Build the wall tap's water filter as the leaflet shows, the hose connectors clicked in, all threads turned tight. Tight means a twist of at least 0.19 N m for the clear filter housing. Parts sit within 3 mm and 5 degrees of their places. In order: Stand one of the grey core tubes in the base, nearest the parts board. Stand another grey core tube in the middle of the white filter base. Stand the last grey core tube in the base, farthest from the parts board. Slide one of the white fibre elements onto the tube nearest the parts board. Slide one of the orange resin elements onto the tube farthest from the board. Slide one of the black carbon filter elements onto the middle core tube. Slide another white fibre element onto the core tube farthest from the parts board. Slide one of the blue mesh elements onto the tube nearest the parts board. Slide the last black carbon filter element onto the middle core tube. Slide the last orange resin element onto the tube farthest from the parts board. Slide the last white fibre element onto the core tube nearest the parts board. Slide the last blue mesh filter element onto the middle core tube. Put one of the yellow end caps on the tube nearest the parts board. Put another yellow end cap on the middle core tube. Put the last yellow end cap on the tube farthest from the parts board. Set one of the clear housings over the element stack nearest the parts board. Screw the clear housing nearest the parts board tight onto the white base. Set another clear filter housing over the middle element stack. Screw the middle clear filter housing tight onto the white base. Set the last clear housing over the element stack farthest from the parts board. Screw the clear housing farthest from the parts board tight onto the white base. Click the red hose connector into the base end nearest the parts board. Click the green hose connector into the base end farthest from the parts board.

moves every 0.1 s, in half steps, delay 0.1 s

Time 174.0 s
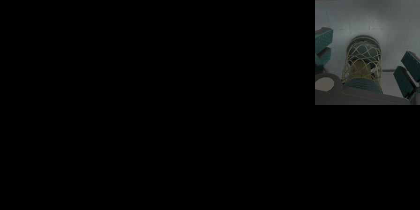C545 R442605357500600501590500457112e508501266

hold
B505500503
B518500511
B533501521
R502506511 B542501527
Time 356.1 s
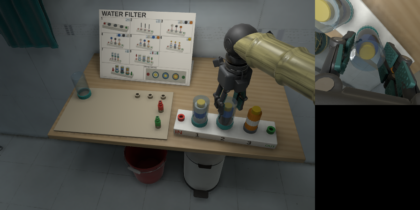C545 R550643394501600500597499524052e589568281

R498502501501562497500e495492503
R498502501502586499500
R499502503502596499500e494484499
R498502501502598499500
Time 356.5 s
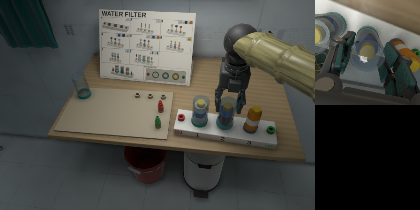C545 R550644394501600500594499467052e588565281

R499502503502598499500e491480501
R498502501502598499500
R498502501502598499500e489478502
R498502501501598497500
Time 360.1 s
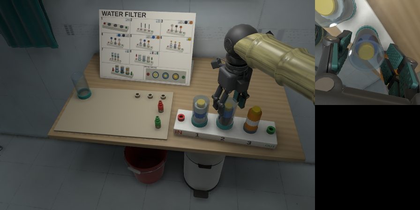C545 R550644394501600500582499558064e590570281

R499500498498402501500e506518501
R499500498500400500500
R499498498500398500500e506518498
R499498498498398501500
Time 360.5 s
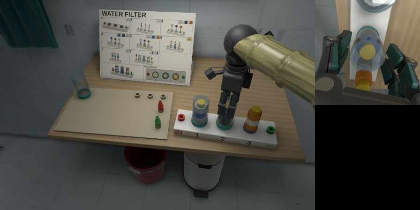C545 R550644394501600500519500598064e591573280

R500500500498400501500e504514499
R500500500500400500500e504516499
R500500500500398500500
R499500498498398501500e504514502
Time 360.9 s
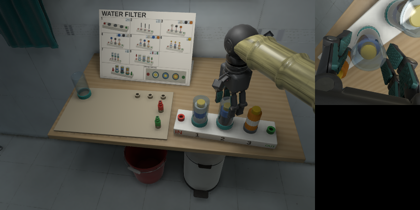C545 R550644394501600500444500583064e592576280

R498498501498400501500
R500500500500400500500e504516499
R500500500500400500500
R500498500497402499500e504516499
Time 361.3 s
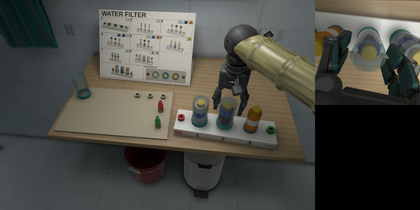C545 R550644394501600500402501521064e593579280

R500498500497434499500
R500500500500474500500
R499500498
R497498499500500500486
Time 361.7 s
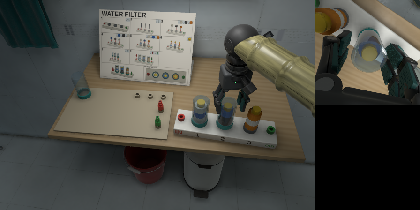C545 R550644394501600500400501491064e593581280

hold
R498500501
R504502499500502500500
hold
R504502499500502500496
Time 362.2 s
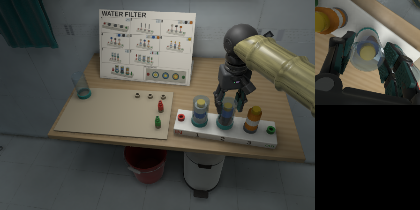C545 R549644394501600500400501491053e593581280

hold
hold
R504504499500516500500
R504506499500534500500
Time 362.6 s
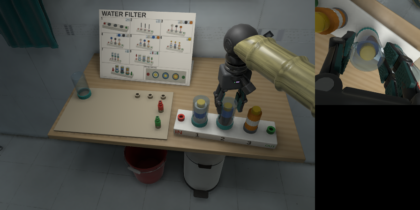C545 R549644394501600500400501495053e593580280

R504506499502564499500
R504506499502592499500e499494498
R504506499502604499500
R504506499501604497500e497490502
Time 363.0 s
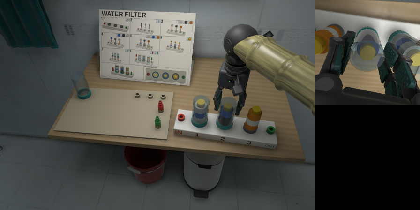C545 R549644394501600500415501553053e593578280

R504506499501606497500
R504506499502606499500e496488501
R504506499501606497500
R504506499501604497500e496486501
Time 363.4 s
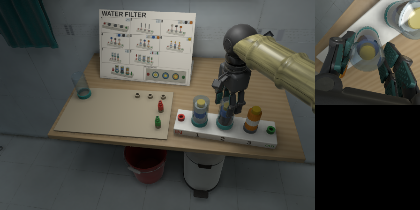C545 R549644394501600500478500598053e591575281

R504506499502604499500
R504506499502606499500e497490499
R504506499501606497500
R503506501502604496500e496486501
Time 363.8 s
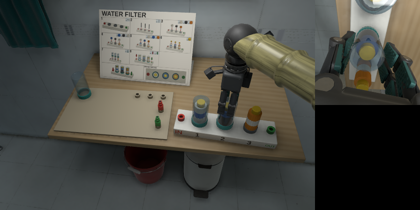C545 R549644394500600499554500584053e590572281

R502506499502604496500
R502504499502604496500e494484499
R502504499501604497500
R502504499501606497500e493482500
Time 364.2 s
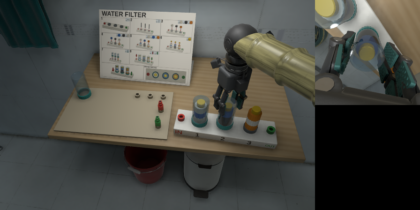C545 R550644394500600500598500521053e589568281

R502504499502604496500
R502504499502604496500e491480501
R500504500499606496500
R500504500498604497500e490478507
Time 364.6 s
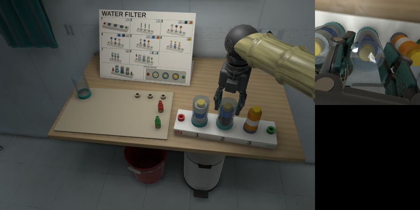C545 R550644394500600500584500445053e587564281

R500504500499604496500
R500504500501604497500e487476506
R498504501499604498500
R498504501499604498500e485476507
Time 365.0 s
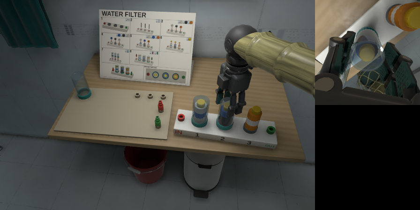C545 R550644394500600501520500402053e585559281

R498504501499604498500
R498504501499604498500e483472506
R497504502499604498500
R497504502499598498500e483472506
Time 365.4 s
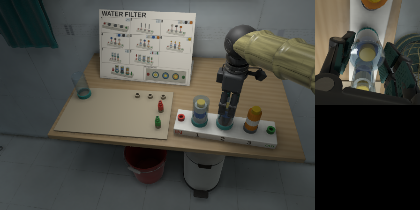C545 R550644394501600500445501417053e581552282

R497504502499560498500
R497504502500522500500
hold
hold
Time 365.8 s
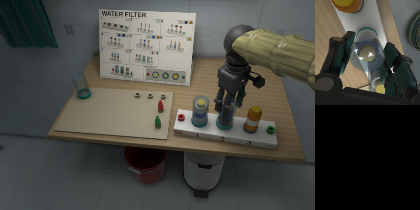C545 R550644393501600500424501434053e580550283

R497504502500500500512
hold
R498502501
hold
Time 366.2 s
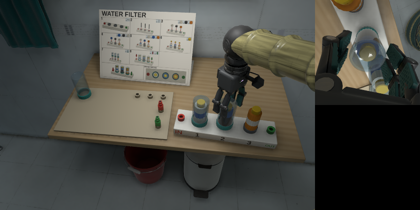C545 R550645394501600499425500434065e580550283

R499498498502492499500
R498498501500454500500e511516495
R499498503498416501500
R503500501498400501500e518530495
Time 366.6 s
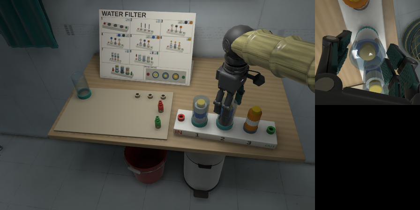C545 R550644394501600500450500413065e582553282

R500500500500394500500
R500500500500394500500e517530494
R498500501498396501500
R500500500498396501500e513528498
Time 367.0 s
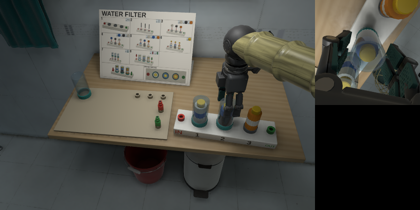C545 R550644394501600500529500404065e585559282

R500500500498398501500
R497500499498400501500e511524498
R497498499498400501500
R498500501498400501500e509522499
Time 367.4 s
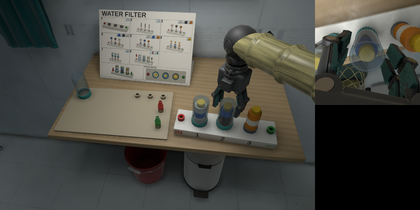C545 R550645394501600500588499452065e587564281

R498498501500400500500
R499500498500400500500e509522499
R499498498498402501500
R499500498498402501500e507520500
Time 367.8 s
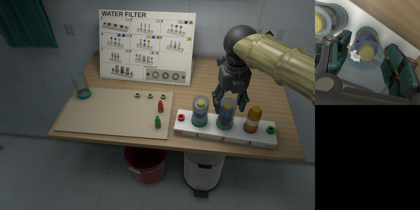C545 R550644394501600500597499526065e589569281

R498500501498400501500
R498500501500400500500e507518500
R499500498500398500500
R501500497498400501500e506516498
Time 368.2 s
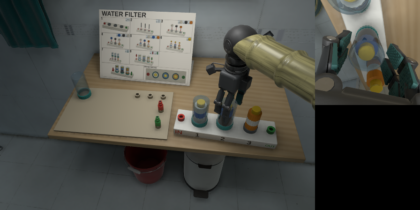C545 R550645394501600500559499581065e590572281

R499498498498400501500
R498500501498400501500e504516499
R500498500500400500500
R500500500500400500500e506518498
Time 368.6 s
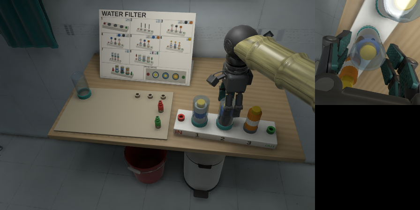C545 R550645394501600500477500597065e592576280

R499498498498398501500
R499500498497400499500e504514499
R500498500500400500500
R500500500498400501500e503512501
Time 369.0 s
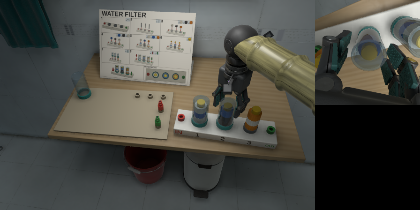C545 R550645394501600500415501553065e593579280

R500500500498400501500
R500500500498404501500e504516499
R500498500500440500500
R500500500500478500500
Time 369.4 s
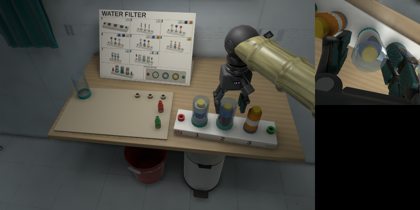C545 R550644394501600500400501492065e593581280

hold
R497500499500500500485
hold
hold
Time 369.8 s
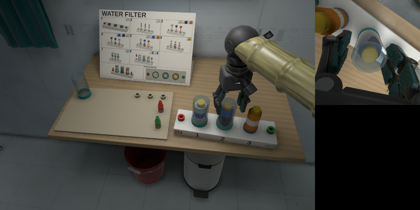C545 R549645394501600500401501490054e593581280

hold
hold
hold
R506502501499516498497
R504504499501536497500
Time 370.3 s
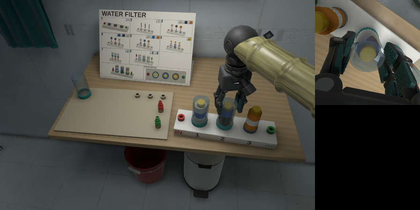C545 R549645394501600500400501491052e593581281

R504504499502566499500
R504504499501592497500e499494498
R504504499501602497500
R504504499501606497500
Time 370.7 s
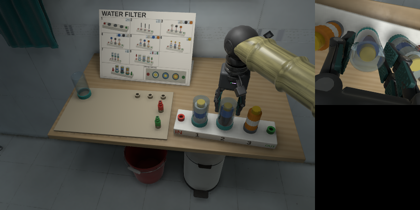C545 R549645394500600500410500544052e593579280

R504504499501606497500e496486501
R504504499501606497500
R504504499501604497500e497490502
R504504499501604497500
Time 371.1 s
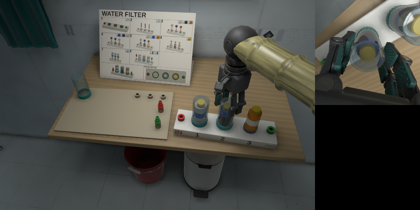C545 R549645394500600500468500595052e592576280

R504504499501606497500e496486501
R504504499501606497500
R504502499499606498500e495488503
R504502499499604498500
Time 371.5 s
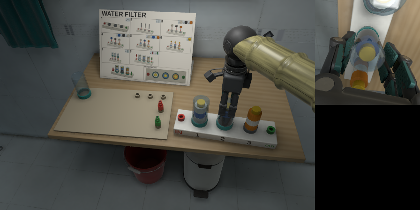C545 R549645394501600500545499589052e591573281

R504502499501604497500e494484502
R504502499501604497500
R504502499501606497500e494484499
R503502498501606497500
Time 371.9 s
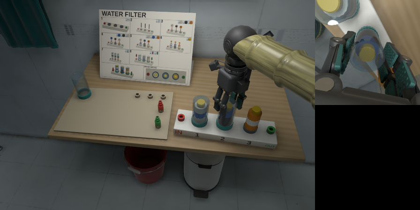C545 R549645394500600500595500531052e590569281

R502502499501606497500e493480500
R502502499501604497500
R502502499501604497500e491478501
R502502499501604497500
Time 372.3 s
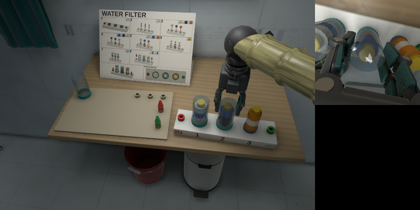C545 R550645394500600500589500454052e588565281

R502502499501604497500e489478505
R502502499499604496500
R502502499499604498500e487476506
R500502500499604498500e489478505
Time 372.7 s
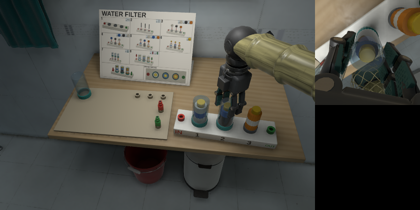C545 R550645394501600501530500405052e586560281

R500502500499604498500
R500502500501604497500e484472505
R500502500501602497500
R500502500499596498500e483472506
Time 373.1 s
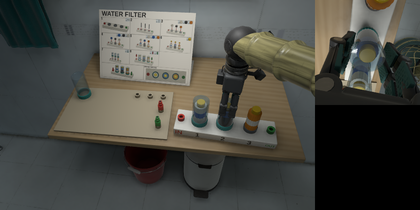C545 R550645394501600500453501412052e582554282

R500502500499560498500
hold
hold
R500500500502500499500
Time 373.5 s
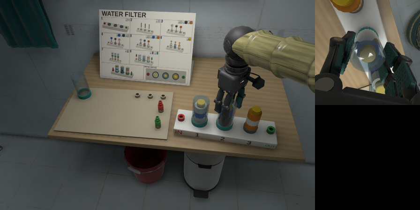C545 R550645394501600500424500435052e581552283

hold
hold
R500500500500498500512
hold
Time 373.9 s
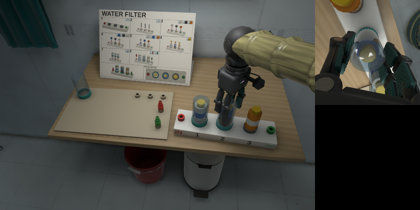C545 R550645394501600500424501435052e581552282

hold
hold
R497500499499492498500
R498500501500456500500e508514497
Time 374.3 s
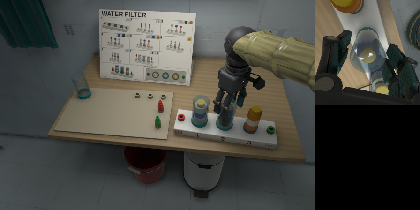C545 R550645394501600500425501434064e581552283

R498500501500416500500e516528495
R500500500500398500500
R500498500498394501500e517530496
R500498500498396501500
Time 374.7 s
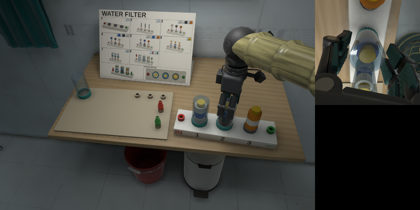C545 R550645394501600500479500402064e584558282

R498500501498400501500e513526498
R498500501500400500500
R500500500500400500500e512524497
R500498500498400501500
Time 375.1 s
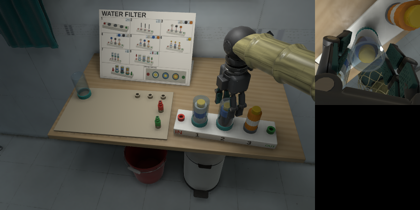C545 R550645394501600500553499415064e587563281

R498500501498400501500e509522499
R498500501498400501500
R499500498498398501500e509522499
R499496498500400500500
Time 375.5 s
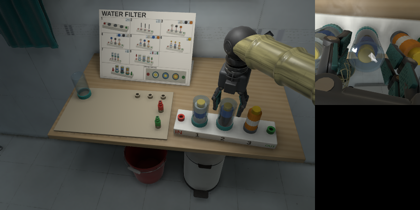C545 R550645394501600500597499477064e589567281

R499500498500400500500e507520500
R497500499498400501500
R498500501498400501500e506518501
R498498501500400500500
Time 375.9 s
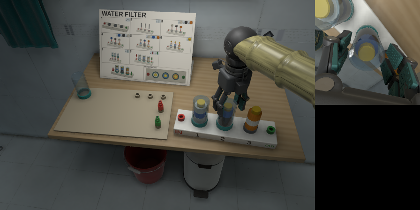C545 R550645394501600500586499551064e590571281

R499500498500400500500e506518498
R499498498498400501500
R501500497497398499500e506518501
R500500500500400500500
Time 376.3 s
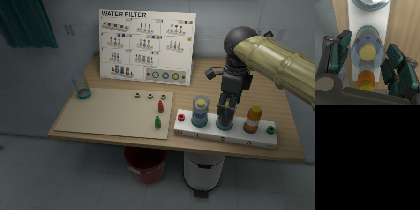C545 R550645394501600500525500597064e592575280

R500500500498400501500e504514499
R499498498498400501500
R497500499498400501500e504516499
R500498500500400500500
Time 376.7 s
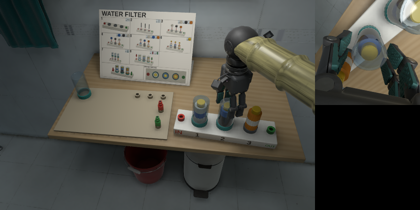C545 R550645393501600500451501587064e592578280

R500498500500400500500e504514499
R500500500498400501500
R500502500498398501500e504516499
R500500500498402501500
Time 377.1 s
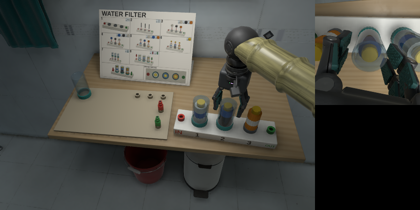C545 R550645394501600500404501528064e593581280

R500498500499434498500
R498498501500476500500
hold
R499500498500500500484
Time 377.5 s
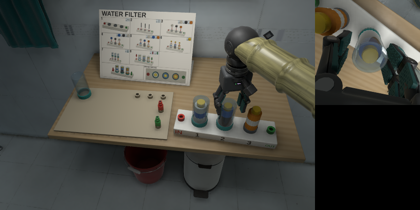C545 R550645394501600500401501489064e593581280

hold
hold
hold
hold
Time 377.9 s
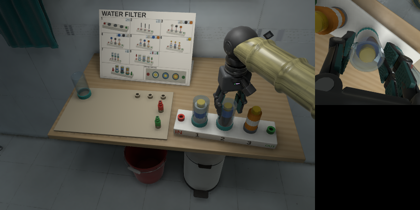C545 R549645393501600500401501488053e593581280

R506500501499502498494
hold
hold
R507502500501516497500
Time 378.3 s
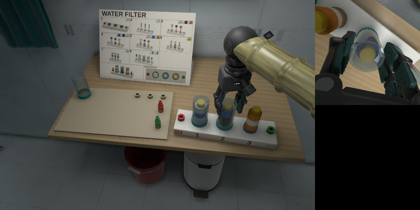C545 R549645393501600500401501489053e593581280

R507504500501536497500e502504499
R507506500501564497500
R506506501501588497500
R506506501502600496500e497490499
